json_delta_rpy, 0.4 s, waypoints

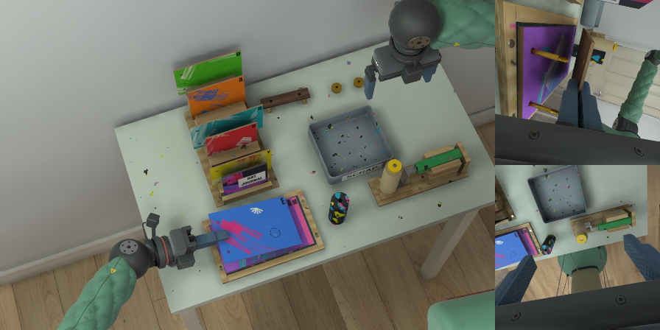R 634 -92 362, 0 0 -100, 0 -100 0, 110. L 538 314 76, 3 -97 -24, -1 -24 97, 2. Base. Camera -30 371 1708, 40 -9 -91, -30 -95 -4

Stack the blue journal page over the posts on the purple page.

{"right": {"position": {"x": 0.6, "y": 0.2, "z": -0.4}, "rotation": {"roll": 0.1, "pitch": 0.0, "yaw": 0.0}}, "left": {"position": {"x": -1.3, "y": 0.0, "z": -9.0}, "rotation": {"roll": 0.7, "pitch": 0.9, "yaw": -0.1}, "grip": 0.00}}
